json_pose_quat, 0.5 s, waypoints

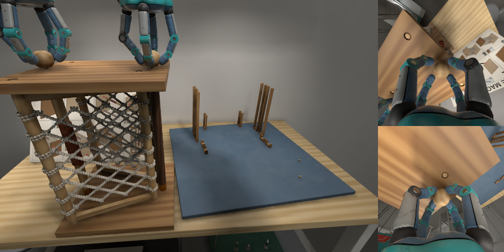R 534 -67 347, 0 0 -100, -28 -96 0, 24, tips 0 -19 122, 20 0 122, 0 18 122, -17 0 122. L 579 122 354, 0 0 -100, 20 98 0, 40, tips 0 27 123, 27 0 123, 0 -27 123, -27 0 124. Base. Head -17 27. Camera 164 -27 392, 85 -26 -45, -29 -96 0
{"right": {"position": [0.534, -0.067, 0.347], "rotation": [0.001, -0.990, 0.142, 0.000], "gripper": 0.024, "thumb": [0.000, -0.019, 0.122], "index": [0.020, 0.000, 0.122], "middle": [0.000, 0.018, 0.122], "ring": [-0.017, 0.000, 0.122]}, "left": {"position": [0.579, 0.122, 0.354], "rotation": [0.001, -0.103, -0.995, -0.001], "gripper": 0.040, "thumb": [0.000, 0.027, 0.123], "index": [0.027, 0.000, 0.123], "middle": [0.000, -0.027, 0.123], "ring": [-0.027, 0.000, 0.124]}, "base": [0.000, 0.000, 0.000], "head": [-0.297, 0.471]}

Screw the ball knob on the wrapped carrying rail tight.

{"right": {"position": [0.534, -0.067, 0.345], "rotation": [0.001, -0.985, 0.175, 0.001], "gripper": 0.009, "thumb": [0.000, -0.005, 0.115], "index": [0.001, -0.002, 0.112], "middle": [0.002, -0.001, 0.112], "ring": [0.001, -0.002, 0.113]}, "left": {"rotation": [0.003, 0.296, -0.955, 0.000], "gripper": 0.041, "index": [0.027, 0.000, 0.122], "middle": [0.000, -0.026, 0.123]}}
